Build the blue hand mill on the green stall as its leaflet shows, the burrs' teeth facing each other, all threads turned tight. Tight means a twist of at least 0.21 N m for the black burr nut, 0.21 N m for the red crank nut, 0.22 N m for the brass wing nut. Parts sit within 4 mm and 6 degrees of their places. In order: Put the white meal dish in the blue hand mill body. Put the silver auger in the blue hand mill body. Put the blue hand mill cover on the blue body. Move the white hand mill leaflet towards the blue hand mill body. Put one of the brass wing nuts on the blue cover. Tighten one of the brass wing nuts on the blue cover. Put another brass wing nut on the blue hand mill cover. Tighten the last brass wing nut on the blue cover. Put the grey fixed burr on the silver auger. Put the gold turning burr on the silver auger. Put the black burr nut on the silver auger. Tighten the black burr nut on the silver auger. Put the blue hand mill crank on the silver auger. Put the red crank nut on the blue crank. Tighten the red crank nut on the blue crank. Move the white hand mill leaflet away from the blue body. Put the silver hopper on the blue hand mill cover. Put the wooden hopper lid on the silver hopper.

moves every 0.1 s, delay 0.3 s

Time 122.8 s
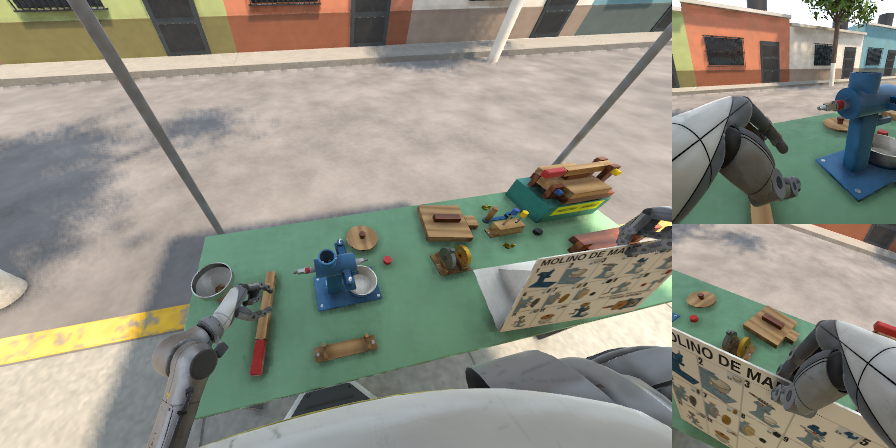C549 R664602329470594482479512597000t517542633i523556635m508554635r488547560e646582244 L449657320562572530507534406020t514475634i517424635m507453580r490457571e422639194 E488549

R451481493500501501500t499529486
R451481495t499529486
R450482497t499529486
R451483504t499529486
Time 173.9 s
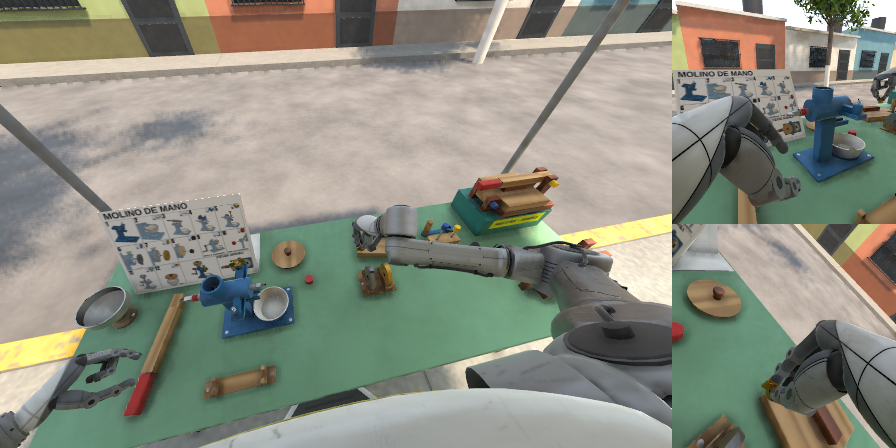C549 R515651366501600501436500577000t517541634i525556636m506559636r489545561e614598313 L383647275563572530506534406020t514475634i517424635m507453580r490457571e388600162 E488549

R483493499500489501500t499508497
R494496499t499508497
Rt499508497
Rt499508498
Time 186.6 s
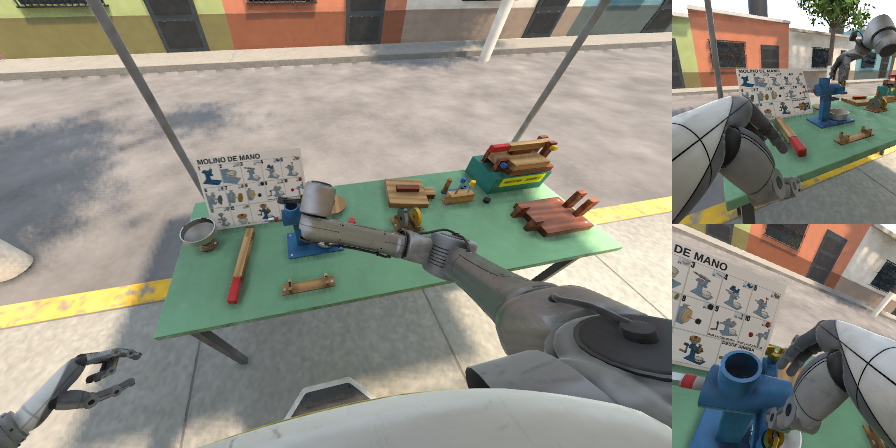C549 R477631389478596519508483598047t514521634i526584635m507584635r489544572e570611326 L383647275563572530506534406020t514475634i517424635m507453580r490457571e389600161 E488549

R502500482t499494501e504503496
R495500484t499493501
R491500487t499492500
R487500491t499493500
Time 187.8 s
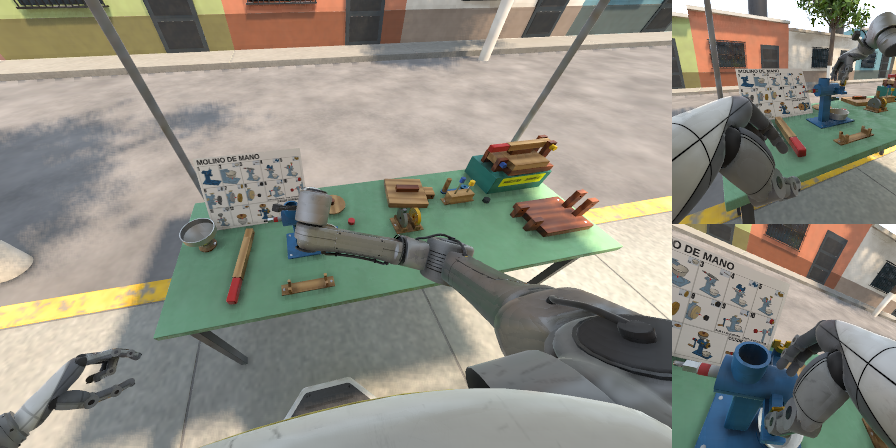C549 R473632384478596518508483598057t512511634i526584635m507584635r489544572e564612326 L383647275563572530506534406020t514475634i517424635m507453580r490457571e389600161 E488549

R521501504t502510500e516500498
R522501498t501507500
R520501492
R512500486t500498501
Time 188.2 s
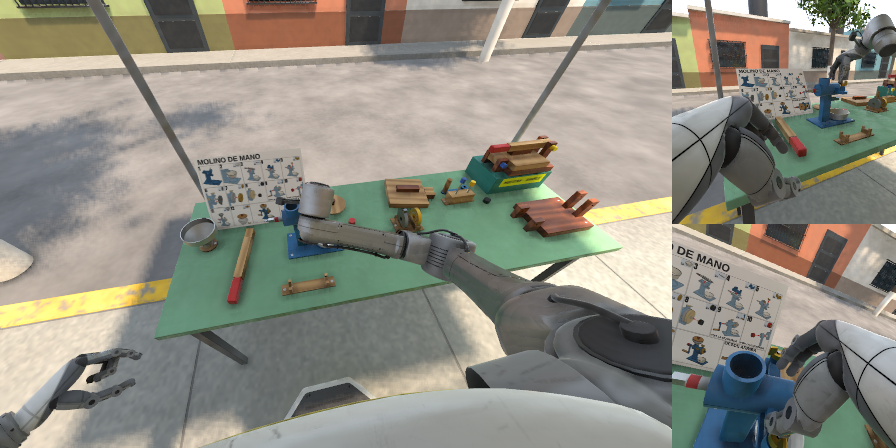C549 R477632389478596519509483598048t514520634i526584635m507584635r489544572e569611327 L384647275563572530506534406020t514475634i517424635m507453580r490457571e390600161 E488549

R505500482t499495501
R497500482t499494501
R493500485t499492500
R489500490t499492500
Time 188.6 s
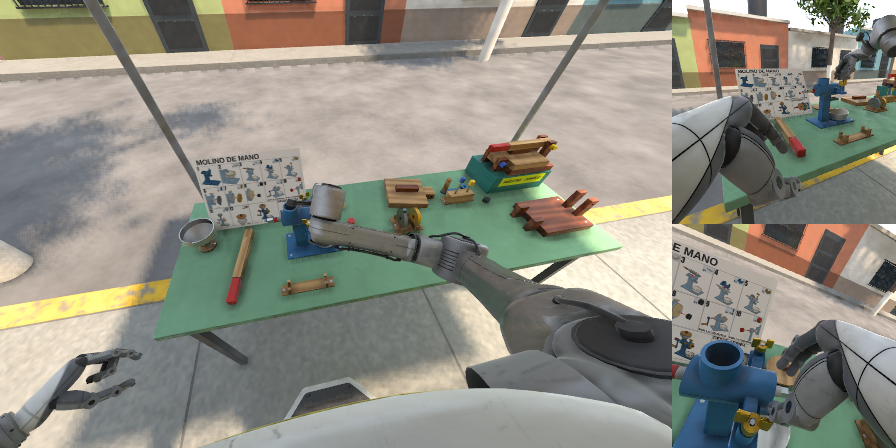C549 R481632384478596519508483598043t514525634i526584635m507584635r489544572e572612324 L383647275563572530506534406020t514475634i517424635m507453580r490457571e388600161 E488549

R486500494t499493500e487499503
R485499500t499494500
R485499506
R490499512t500499500
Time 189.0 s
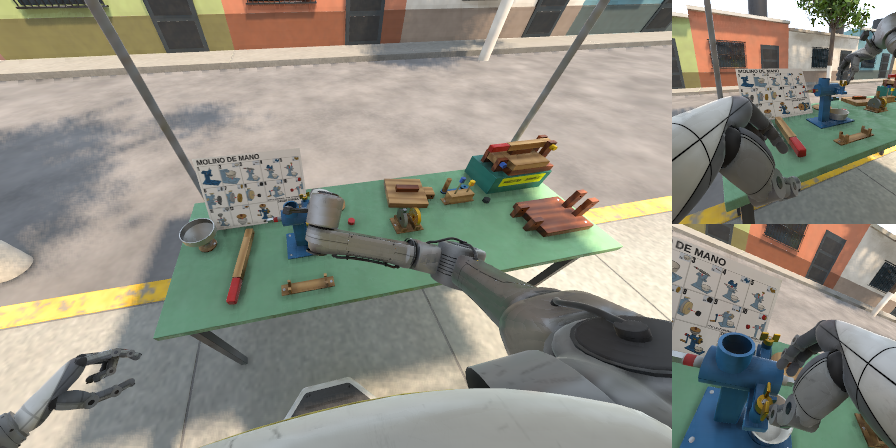C549 R478632380478596519508483598049t513519634i526584635m507584635r489544572e569614323 L383647275563572530506534406020t514475634i517424635m507453580r490457571e388600161 E488549

R496499515t500502500
R503499515t501504500
R508499514t501506500
R514499511t501508500
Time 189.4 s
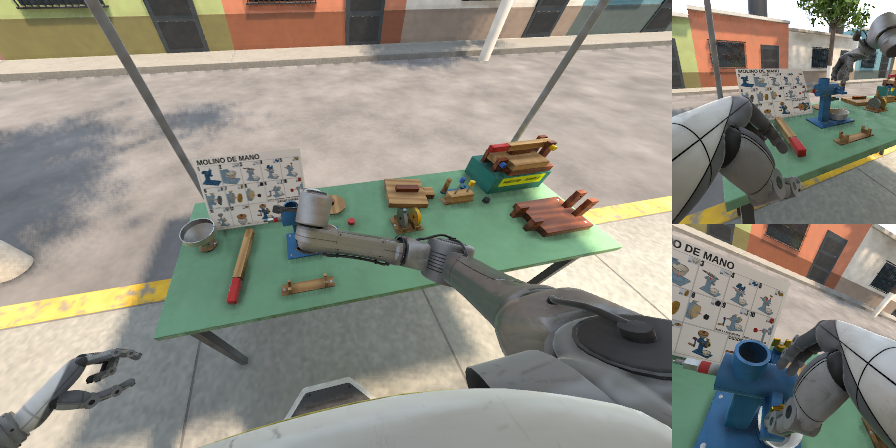C549 R473633384478596518508483598056t512512634i526584635m507584635r489544572e565612326 L383648275563572530506534406020t514475634i517424635m507453580r490457571e389600162 E488549

R519500507t502509500
R523501501t501509499e519499499
R521501494
R515501488
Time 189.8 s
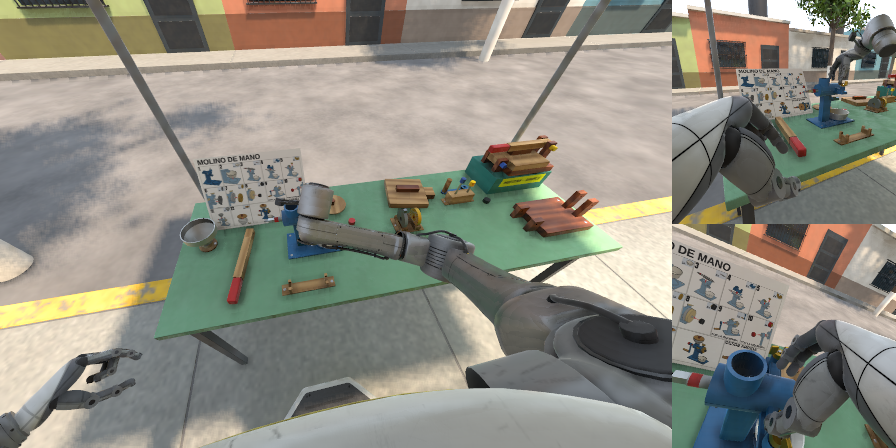C549 R476632389478596519509483598050t513517634i526584635m507584635r489544572e568611326 L384648275563572530506534406020t514475634i517424635m507453580r490457571e390600161 E488549

R509500484t499497500
R501500482t499495501
R495500484t499493501
R490500488t499492501
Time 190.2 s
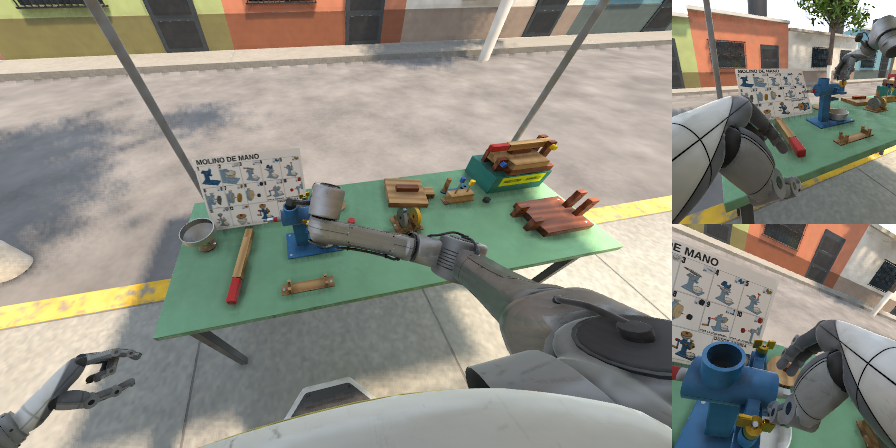C549 R481632385478596519508483598043t514525633i526584635m507584635r489544572e572612324 L383647275563572530506534406020t514475634i517424635m507453580r490457571e388600161 E488549

R487500491t499492501
R487499496
R489499500t499495500
R491499504t500498500e492496505
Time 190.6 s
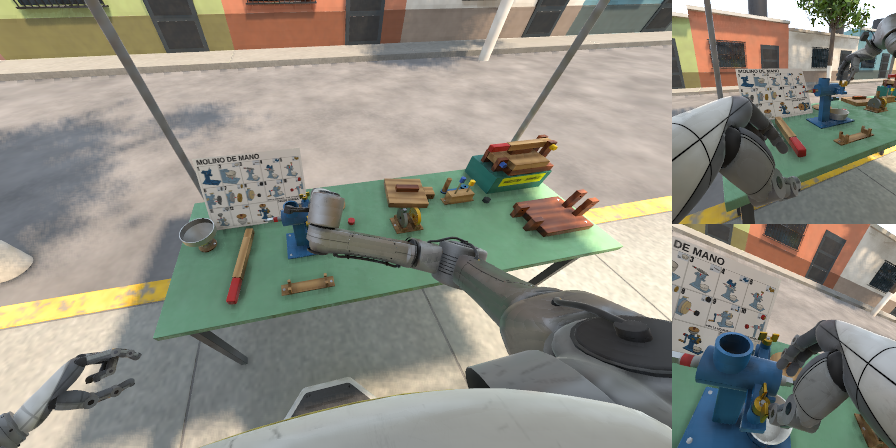C549 R478632380478596519508483598049t513519634i526584635m507584635r489544572e570614323 L383647275563572530506534406020t514475634i517424635m507453580r490457571e388600161 E488549

R493499506e493495505
R496499508t500503500e495496504
R499499509t501505500
R501499509t501507500
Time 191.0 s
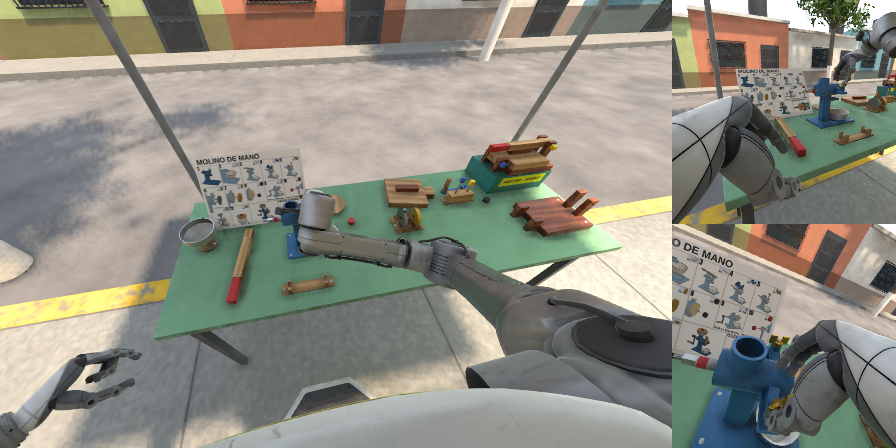C549 R474632381478596519508483598055t512513634i526584635m507584635r489544572e566613325 L383647275563572530506534406020t514475634i517424635m507453580r490457571e389600161 E488549

R502499509t502510500
R503499509t502513499
R503500509t503517499
R504500508t503520499
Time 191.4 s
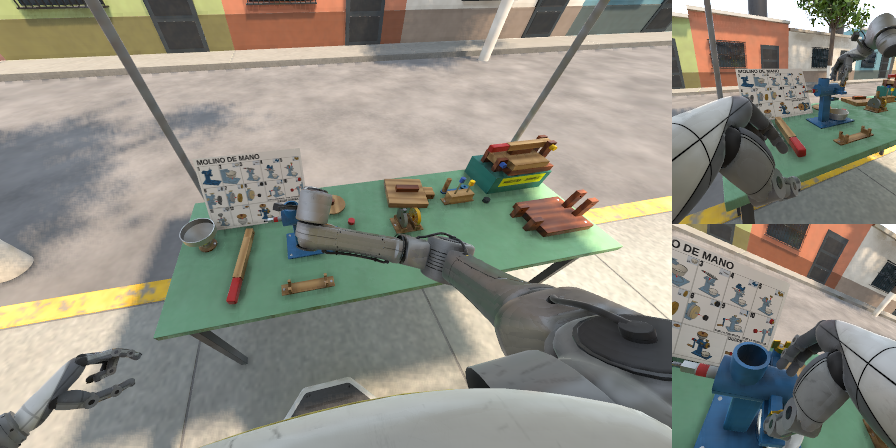C549 R473632385478596518508483598061t511507634i526584635m507584635r489544572e565612326 L383647275563572530506535406020t514475634i517424635m507453580r490457571e389600162 E488549

R504500508t504524499
Rt505527499
R505500507t505530498
Rt506533497
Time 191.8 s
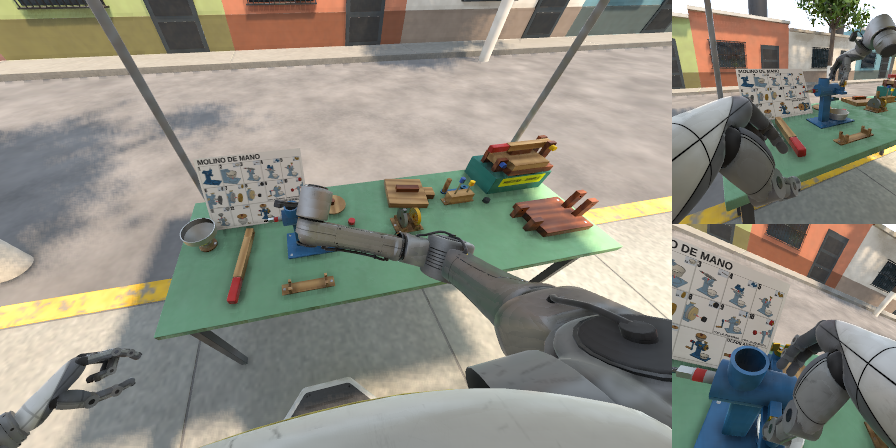C549 R473632387478596518508483598064t511503634i526584635m507584635r489544572e565611327 L383647276563572530506535406020t514475634i517424635m507453580r490457571e389600162 E488549

Rt506536497
Rt507538496
Rt507540495
Rt507541494
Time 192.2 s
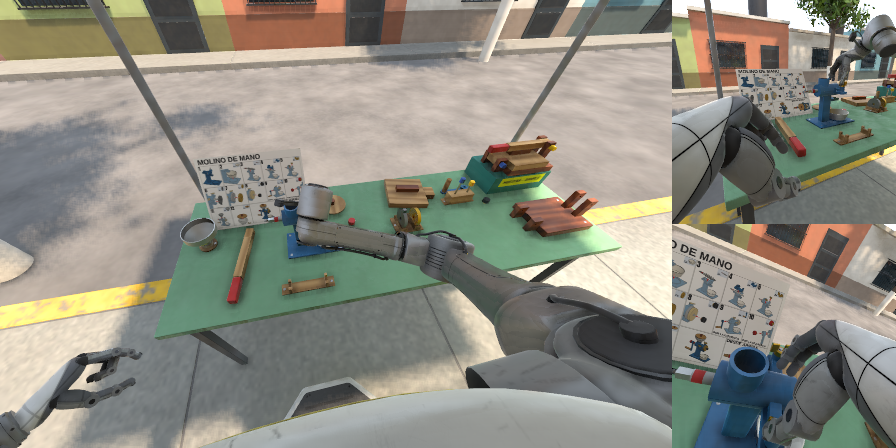C549 R473632387477596518508484598063t511504634i526584635m507584635r489544572e565612327 L383647276563572530506535406020t514475634i517424635m507453580r490457571e389600163 E488549

Rt507542493
hold
hold
hold
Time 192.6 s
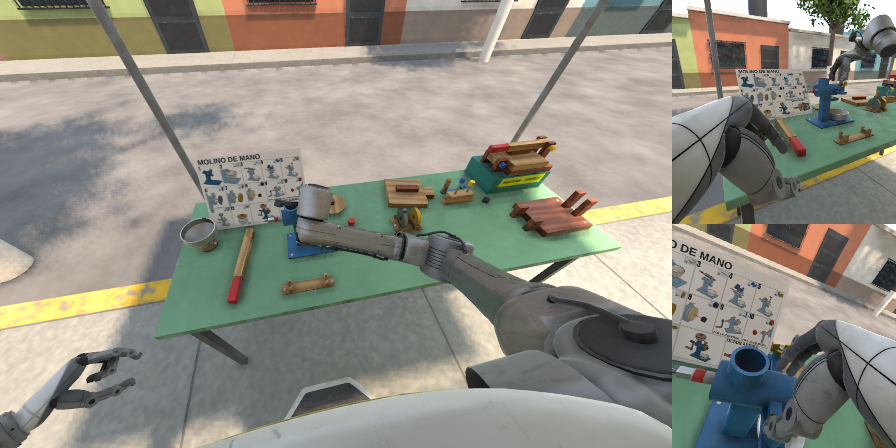C548 R473632387477596518508484598061t511507634i526584635m507584635r489544572e565612327 L383647276563572530506535406020t514475634i517424635m507453580r490457571e389600163 E488549

hold
hold
Rt507540492
Rt507541492
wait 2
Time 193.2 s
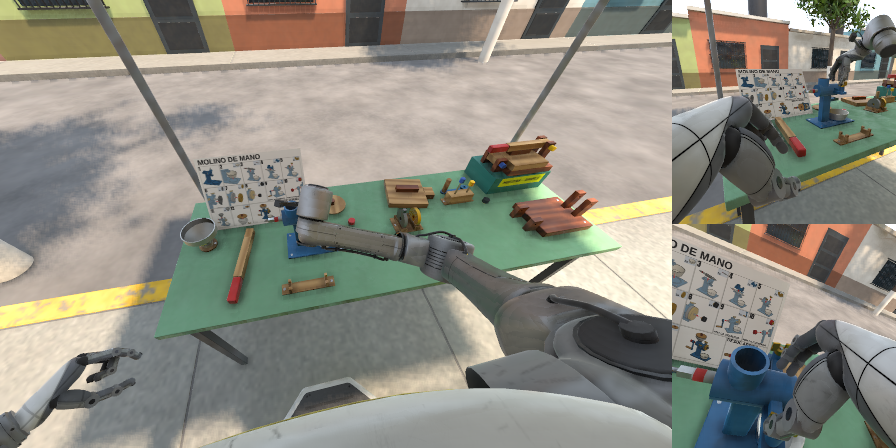C548 R473633387477596518508484598059t512508634i526584635m507584635r489544572e565612327 L383647276563572530506535406020t514475634i517424635m507453580r490457571e389600163 E488549

R504498501
R502496494
R501489492
R501481494e498494505
